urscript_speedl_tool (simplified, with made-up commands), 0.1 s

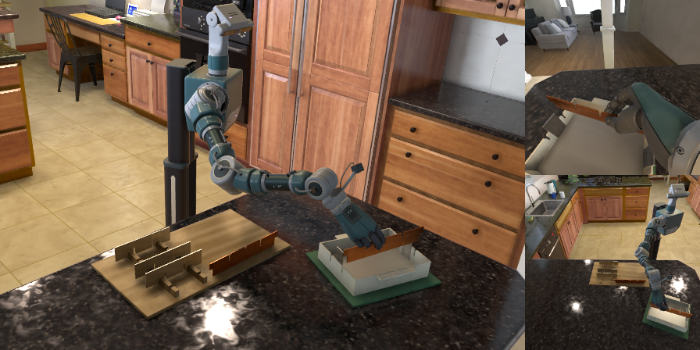R 357 772 1230, 57 80 21, 39 -4 -92, 0, tips 15 39 125, 24 53 126, 6 53 125, -10 43 56, -22 42 51. Base. Camera 1804, 3 43 90, 100 -6 0

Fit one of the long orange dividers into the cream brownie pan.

speedl(in_tool([-0.030, -0.006, 0.038, 0.00, 0.00, 0.00]), a=5)
rq_move(255)
set_thumb([0.000, 0.000, 0.000])
set_index([0.000, 0.000, 0.000])
set_middle([0.000, 0.000, 0.000])
set_ring([0.000, 0.000, 0.000])
set_little([0.000, 0.000, 0.000])
set_base([0.000, 0.000, 0.00])
